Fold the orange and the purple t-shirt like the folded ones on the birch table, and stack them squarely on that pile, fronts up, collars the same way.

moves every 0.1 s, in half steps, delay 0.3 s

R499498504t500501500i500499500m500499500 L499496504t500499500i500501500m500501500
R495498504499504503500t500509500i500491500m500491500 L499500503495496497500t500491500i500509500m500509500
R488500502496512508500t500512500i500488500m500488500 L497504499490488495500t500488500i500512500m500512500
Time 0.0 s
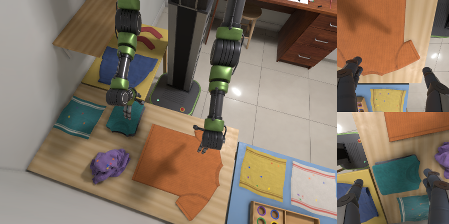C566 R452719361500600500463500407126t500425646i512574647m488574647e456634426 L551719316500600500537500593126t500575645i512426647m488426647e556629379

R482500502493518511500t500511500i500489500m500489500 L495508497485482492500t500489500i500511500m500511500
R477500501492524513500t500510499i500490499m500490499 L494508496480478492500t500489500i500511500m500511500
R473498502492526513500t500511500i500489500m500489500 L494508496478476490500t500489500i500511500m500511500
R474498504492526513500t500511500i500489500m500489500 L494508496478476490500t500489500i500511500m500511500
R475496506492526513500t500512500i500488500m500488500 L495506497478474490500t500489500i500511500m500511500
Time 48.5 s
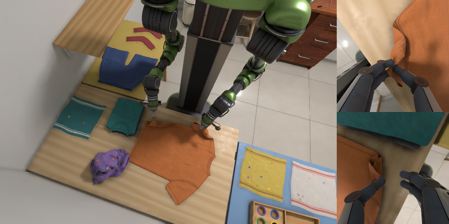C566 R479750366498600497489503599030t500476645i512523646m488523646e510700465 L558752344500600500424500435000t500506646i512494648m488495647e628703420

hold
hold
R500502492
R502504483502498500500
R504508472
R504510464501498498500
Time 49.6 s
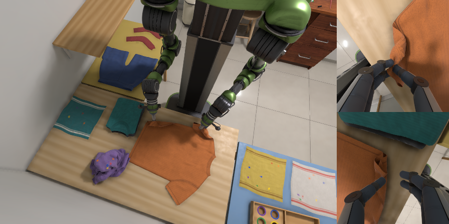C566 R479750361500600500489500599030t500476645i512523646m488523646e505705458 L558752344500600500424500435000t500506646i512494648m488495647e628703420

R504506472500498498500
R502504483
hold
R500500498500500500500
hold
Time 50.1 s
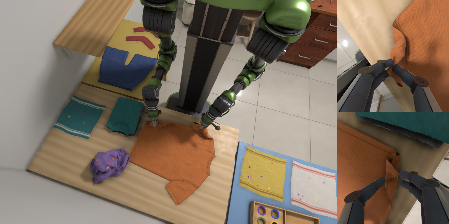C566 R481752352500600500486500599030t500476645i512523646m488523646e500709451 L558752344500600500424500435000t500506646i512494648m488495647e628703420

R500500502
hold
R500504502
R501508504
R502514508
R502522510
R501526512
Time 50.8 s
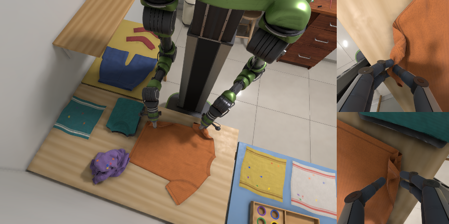C566 R481752351500600500486500599030t500476645i512523646m488523646e500709451 L558752344500600500424500435000t500506646i512494648m488495647e628703420

R501528514
R501528514
R503524512
R501516506
hold
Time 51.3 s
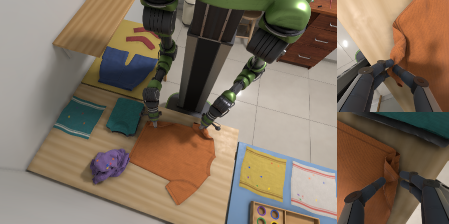C566 R481757353501600500486500599030t500476645i512523646m488523646e501708453 L558752344500600500424500435000t500506646i512494648m488495647e628703420

hold
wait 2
Rt500505500i500495500m500495500
hold
Rt500505500m500495500
Rt500505500i500495500m500495500
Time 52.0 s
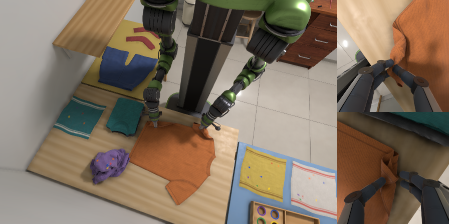C566 R481760354501600500486500599030t500476645i512523646m488523646e501707455 L558752344500600500424500435000t500506646i512494648m488495647e628703420

Rt500505500i500495500m500495500
Rt500505500m500495500
Rt500505500i500495500m500495500
Rt500505500i500495500m500495500
Rt500505500i500495500m500495500
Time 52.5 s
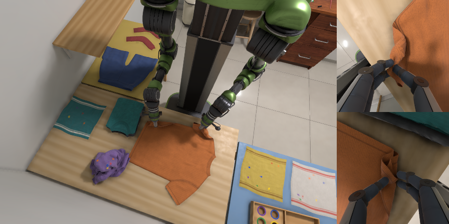C566 R481760354501600500486500599015t500483645i512516646m488516647e501707455 L558752344500600500424500435000t500506646i512494648m488495647e628703420

Rt500505500i500495500m500495500
Rt500505500i500495500m500495500
Rt500505500i500495500m500495500
Rt500505500i500495500m500495500
Rt500506500i500494500m500494500
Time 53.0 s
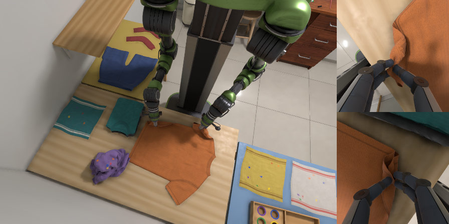C566 R481760354501600500486500599001t500491645i512510647m488509647e501707455 L558752344500600500424500435000t500506646i512494648m488495647e628703420

Rt500502499i500493499m500493499
Rt500507497i500494497m500494497
Rt500513494i500490495m500489495
Rt500518492i500487494m500487494
Rt500518492m500486494
Ri500487494
hold
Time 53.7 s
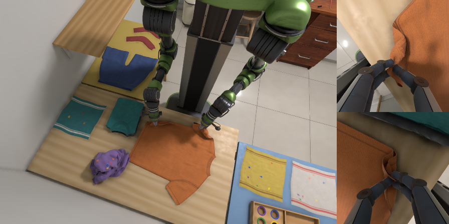C566 R481760354501600500486500599000t500494647i512506648m488505648e501707455 L558752344500600500424500435000t500506646i512494648m488495647e628703420

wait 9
R499496502 L498498499
R497490507499500502500 L497494497
R496484509 L496492493
R494480512 L496490493500498500500
R493478512 L496488491
R491478514 L495486489498496500500
R490478517 L495484487
R488480519 L495484489500496500500
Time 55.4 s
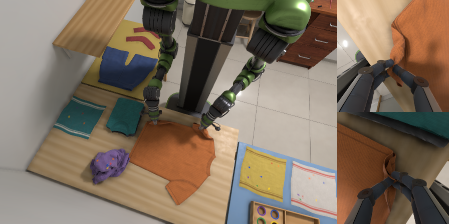C566 R481758356499600500486500599000t500494647i512506648m488505648e502707456 L557751343500600500424500435000t500506646i512494648m488495647e627704419

R484482520 L495486489
R482484519 L495486489
R482488519 L495488489500498500500
R483490516 L496488491
R485492516 L496490493500498500500
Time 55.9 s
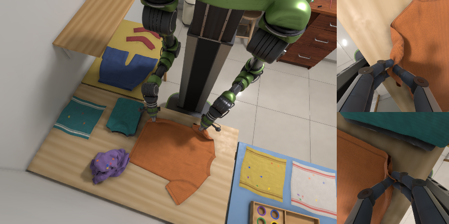C566 R478753359500600500486500599000t500494647i512506648m488505648e506705457 L556748341500600500426500433000t500506646i512494648m488495647e625705417

R487494513 L497492495
L499494496500498500500
hold
Rt500517491 L500498498
hold
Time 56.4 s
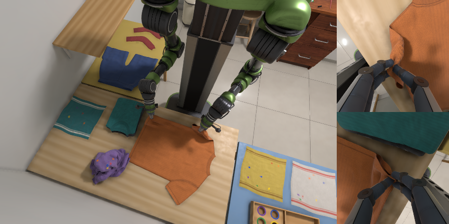C566 R475751363500600500486500599000t500494647i512506648m488505648e511704457 L555746339500600500426500432000t500506646i512494648m488495647e623706415

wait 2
R500506502502500500500 L498502500
R501512506504500499500 L498504499504500499500
R501518506505500497500 L495508497
R499518506505500497500 L494508493506500499500
R499518504505500497500 L494510491507500496500
